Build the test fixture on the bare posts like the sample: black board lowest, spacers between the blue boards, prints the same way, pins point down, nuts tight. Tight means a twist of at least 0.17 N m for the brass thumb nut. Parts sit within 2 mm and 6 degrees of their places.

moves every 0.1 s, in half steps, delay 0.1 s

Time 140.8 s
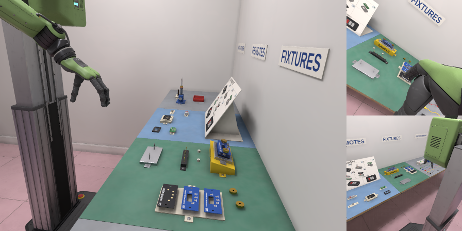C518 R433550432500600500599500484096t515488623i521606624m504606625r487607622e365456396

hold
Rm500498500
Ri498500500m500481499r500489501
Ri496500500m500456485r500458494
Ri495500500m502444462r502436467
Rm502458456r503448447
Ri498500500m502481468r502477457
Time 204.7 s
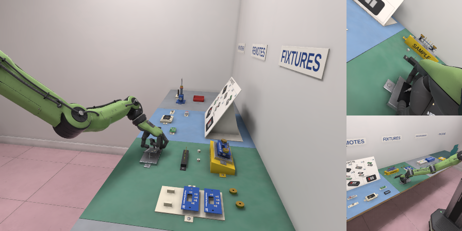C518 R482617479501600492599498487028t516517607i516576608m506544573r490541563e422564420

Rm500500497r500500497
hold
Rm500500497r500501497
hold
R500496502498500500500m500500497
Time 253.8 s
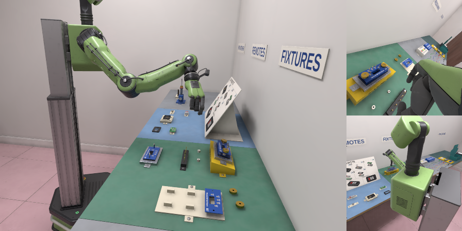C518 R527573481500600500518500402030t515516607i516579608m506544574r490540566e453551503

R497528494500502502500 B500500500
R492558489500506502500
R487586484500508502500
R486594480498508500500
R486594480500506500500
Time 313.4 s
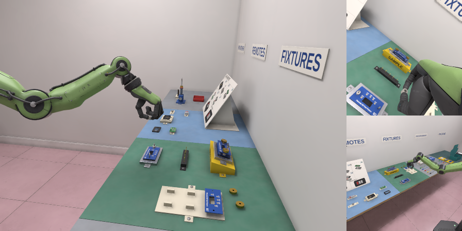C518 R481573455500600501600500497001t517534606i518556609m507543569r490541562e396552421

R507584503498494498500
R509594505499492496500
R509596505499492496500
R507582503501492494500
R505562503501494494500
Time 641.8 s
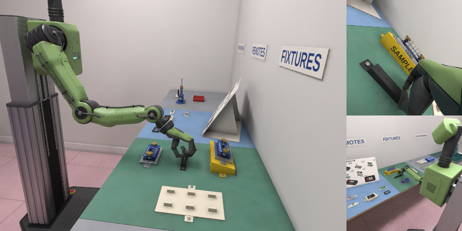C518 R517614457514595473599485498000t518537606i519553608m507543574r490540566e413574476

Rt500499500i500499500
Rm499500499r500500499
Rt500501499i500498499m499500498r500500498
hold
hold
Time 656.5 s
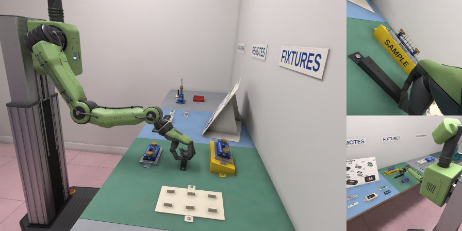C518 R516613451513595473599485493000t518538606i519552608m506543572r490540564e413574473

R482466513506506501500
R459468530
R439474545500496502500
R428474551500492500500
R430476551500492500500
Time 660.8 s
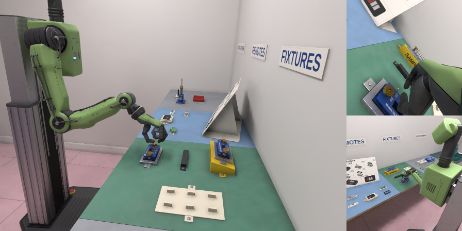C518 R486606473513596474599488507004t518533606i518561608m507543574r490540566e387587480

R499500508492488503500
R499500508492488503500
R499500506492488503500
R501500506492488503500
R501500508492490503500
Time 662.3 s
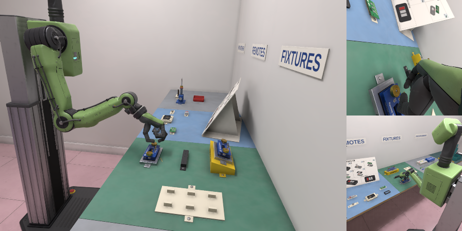C518 R486608475515590459595498533004t518533606i518561608m507543574r490540566e388588484

hold
hold
R500500500
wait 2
Rt500505500i500495500
hold
Ri501495500
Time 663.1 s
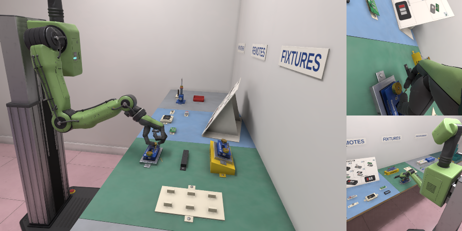C518 R486609474517590459595497532001t518535606i518559608m507543574r490540566e387588484

Ri501494499
hold
Rt500501500i500496499
Rt500499500i499500500
Ri500499500m500500499r500500499
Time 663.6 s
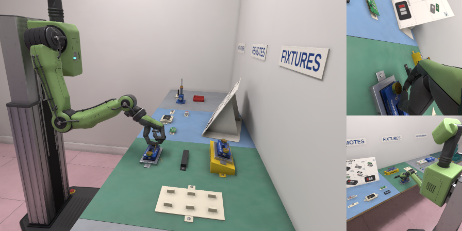C518 R486609474516590459595497532000t518538606i519553608m507543574r490540566e387588484

hold
Rt500500499i500498499m500501498r500500498
hold
hold
R502500500504504497500t500501500
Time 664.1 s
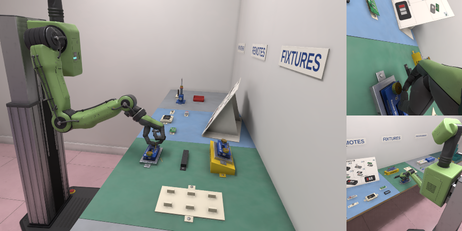C518 R486609474516590459595497532000t517537606i519552607m507544572r490540564e387588484

R502498498505506495500m500500499
R499500496507508495500
R499498496507508495500
R499498496507508495500
R502498498507508495500
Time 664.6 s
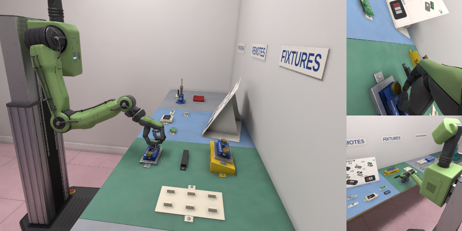C518 R487609474518591463596492526000t517537606i519552607m507544571r490540564e386588483

R502500498508508497500
R501500496508508497500i500499500
R499498496506508497500
R499498496508508497500
R502498498508508497500
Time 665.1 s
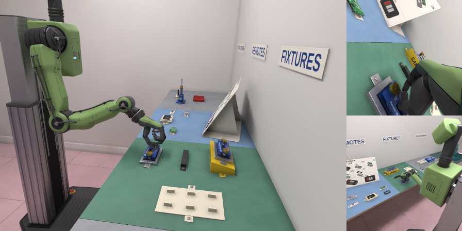C518 R487609473518593467597488519000t517537606i519552608m507544571r490540564e385588482

R502500498506506497500
R500500498504504499500
hold
hold
hold
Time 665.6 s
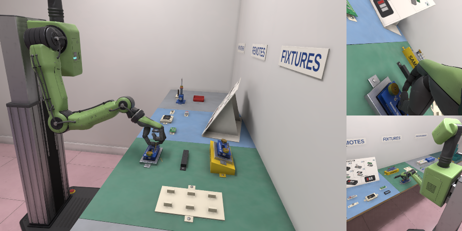C518 R487609473518594470598486514000t517537606i519552608m507544571r490540564e385588481

R502500498502502498500
R501500496506506497500
R499500494508508499500
R499500496508508499500
R499500496508508499500
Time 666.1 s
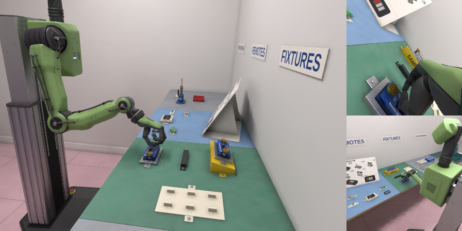C518 R487609472518595473598484509000t517537606i519552608m507544571r490540564e384588480

R499502496506508501500
R501502496506508501500
R502500498508508501500
R502500498506508501500
R499500496506508501500
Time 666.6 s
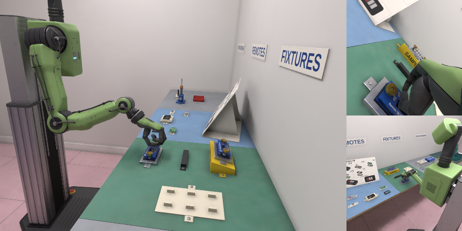C518 R487609471516596478599484500000t517537606i519552608m507544571r490540564e385587479

hold
hold
hold
R500504500500500502500
R500508502
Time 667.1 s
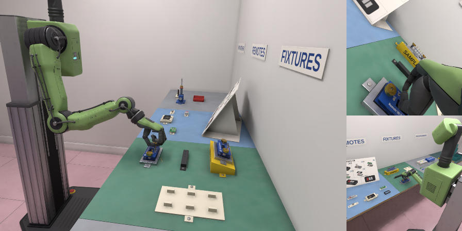C518 R487609471515597479599484498000t517537606i519552608m507544571r490540564e385587479

R500510502
R500510500
R500506500500500502500
hold
R500500502500500500500
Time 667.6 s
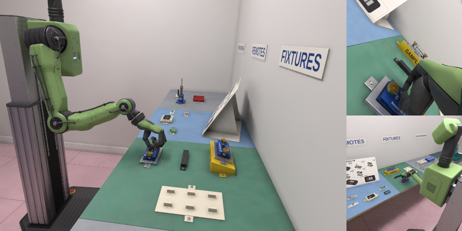C518 R487611471513597480599486497000t517537606i519552608m507544571r490540564e386587479

R500500500
hold
hold
hold
hold
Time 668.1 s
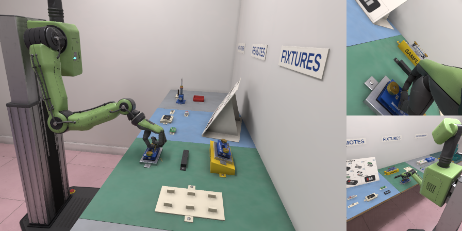C518 R487611471514597480599486497000t517537606i519552608m507544571r490540564e385587479

Ri500499500
Rt500498500i500502500
Rt500497500i500503500
Rt500495501i499505500
Rt500495501i499508500m500500501r500500501
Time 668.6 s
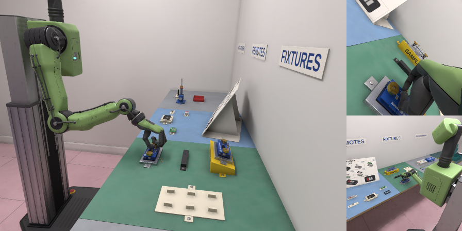C518 R487611471514597480599486497000t517535606i519554608m507544571r490540564e385587479

Rt500499500m500500502
Rr500500502
Rm500500502
hold
hold
R498488500t500492502i499508500
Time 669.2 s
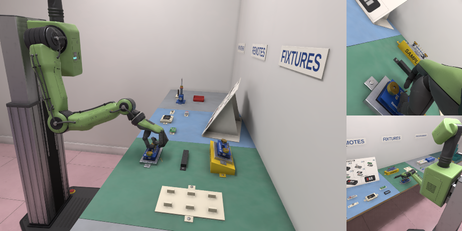C518 R487611471514597480599486497004t517533606i518561608m507544574r490540566e385587479

R494476501500502500500t499484501i498517500
R496460501500504502500t497482507i497523511
R498454498500504502500t498482514i498524517
R497464496503506504500t498475516i499523515
R495482495503508506500t502474509i500520504
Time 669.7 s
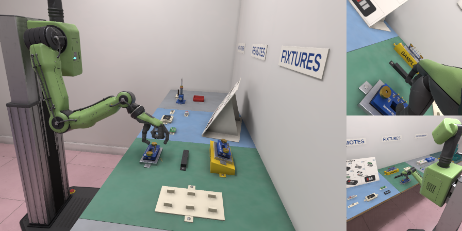C518 R486603471512597480599487494047t515507621i515594625m507544574r490540566e388586478

R497492494503508508500t502482502
R497496494503506508500t500492499
R497498494503506508500t499496499
R497500494503506508500
R495500495503508506500
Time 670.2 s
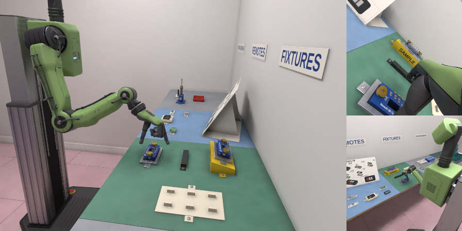C518 R485602470505598482599493489069t515488623i515601625m507544574r490540566e391585477

R495500495503508506500
R495498495503508506500
R497498494503506508500
R497500494503506508500
R497500494503506506500
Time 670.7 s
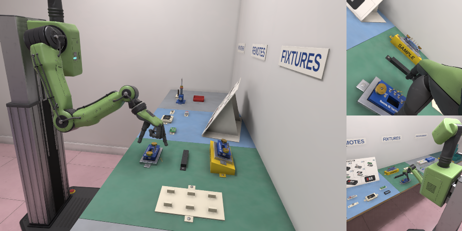C518 R483601468498599485598499482070t515487623i515601625m507544574r490540566e393584476

R497500494503508506500
R497498494503508506500
R497500494503508508500
R497500496503506508500
R497500496503506506500
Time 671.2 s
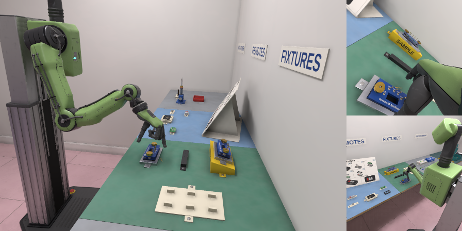C518 R482602467491599489597506476070t515487623i515601625m507544574r490540566e396583475

R495500495503506506500
R495498493503508506500
R497498494503508506500
R497500494503508506500
R497500494503506508500
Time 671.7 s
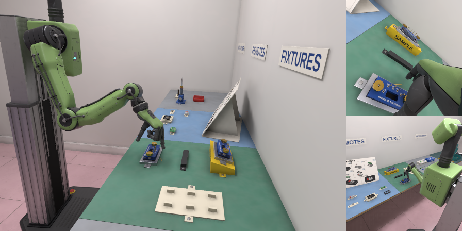C518 R481601466486599492595511469070t515487623i515601625m507544574r490540566e398582474

R495500495501506508500
R497500494503508506500
R497500494503508506500
R497498494503508506500
R495498497503506506500
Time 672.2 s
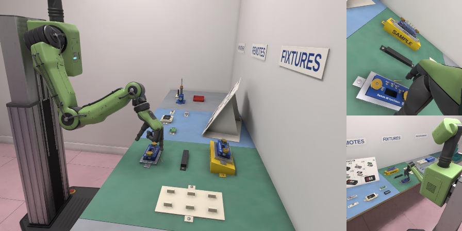C518 R480601465480598495592517464070t515487623i515601625m507544574r490540566e401581473

R495500497503506506500
R497500494503508506500
R497500494503508506500
R497500494501508506500
R497500494501506506500
